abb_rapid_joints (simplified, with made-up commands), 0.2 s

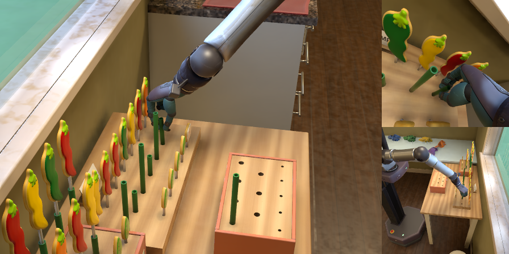R joints 5 74 30 73 76 -30 -84, 704 118 94, 0 0 -100, 99 -14 0, 4, tips 15 36 125, 24 56 126, 6 54 125, -10 40 63, -21 39 57. Torso joints 821. Base. Camera 250 1181 863, 28 -78 -56, -94 -34 2
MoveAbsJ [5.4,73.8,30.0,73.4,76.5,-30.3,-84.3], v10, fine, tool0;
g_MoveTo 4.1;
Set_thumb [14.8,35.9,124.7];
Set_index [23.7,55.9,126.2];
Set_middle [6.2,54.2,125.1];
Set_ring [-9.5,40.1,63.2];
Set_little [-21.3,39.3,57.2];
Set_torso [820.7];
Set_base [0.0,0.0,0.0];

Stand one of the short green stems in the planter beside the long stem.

MoveAbsJ [7.2,66.9,32.6,77.7,83.1,-31.7,-91.0], v200, fine, tool0;
g_MoveTo 0.0;
Set_thumb [15.8,39.3,123.7];
Set_index [23.7,53.2,125.3];
Set_middle [6.1,53.2,124.6];
Set_ring [-9.9,41.1,62.2];
Set_little [-21.2,39.5,56.0];
Set_base [0.1,0.2,0.0];
